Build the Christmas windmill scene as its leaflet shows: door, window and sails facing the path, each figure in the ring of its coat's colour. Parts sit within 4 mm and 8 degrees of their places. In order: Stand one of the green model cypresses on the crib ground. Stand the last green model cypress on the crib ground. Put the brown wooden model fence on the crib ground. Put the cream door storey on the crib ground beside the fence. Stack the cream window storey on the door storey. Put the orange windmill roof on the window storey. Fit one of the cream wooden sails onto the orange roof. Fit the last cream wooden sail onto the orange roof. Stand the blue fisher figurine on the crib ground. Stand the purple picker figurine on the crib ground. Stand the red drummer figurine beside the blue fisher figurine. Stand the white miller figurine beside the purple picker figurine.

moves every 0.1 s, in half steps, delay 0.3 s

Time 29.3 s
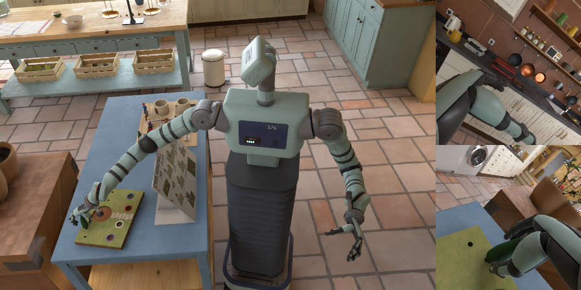C543 R332807459486599495403486483044t513511604i518568605m503567605e409748519 L581750389412510453453502588081t513510603i518411604m503411605e628778495

Rt500505500i500495500m500495500
Rt500504500i500495500m500495500
Rt500504500i500495500m500495500
Rt500504500i500495500m500495500
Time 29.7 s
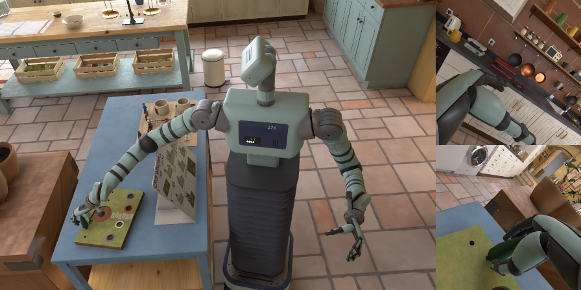C543 R333807459486599495403486483034t513516604i518563605m503563605e409748520 L581750389412510453453502588081t513510603i518411604m503411605e628778495

Rt500504500i500495500m500495500
Rt500504500i500495500m500495500
Rt500499500i501500500m500495500
Rt500503499i500498499m500500499
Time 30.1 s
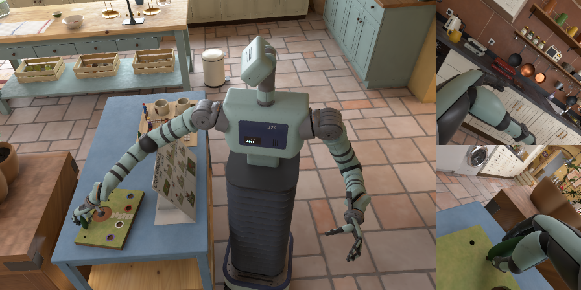C543 R333807459486599495403486483025t513520605i517558605m503558605e409748520 L581750389412510453453502588081t513510603i518411604m503411605e628778495

Rt500508498i500496499m500500499
Rt500512497i499494498m500499499
Rt500509498i500495499
hold
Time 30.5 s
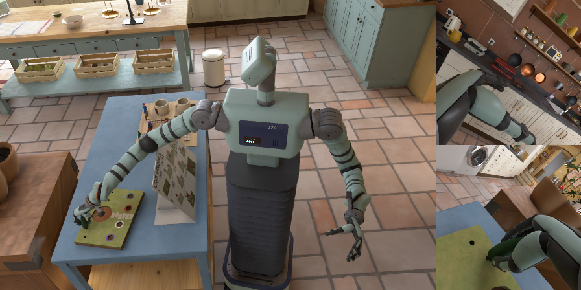C543 R333807459486599495403486483023t513519605i518556605m503554606e409748520 L581750389412510453453502588081t513510603i518411604m503411605e628778495

R498496500i500494499
R494496500m501497499
Rt501508498
hold
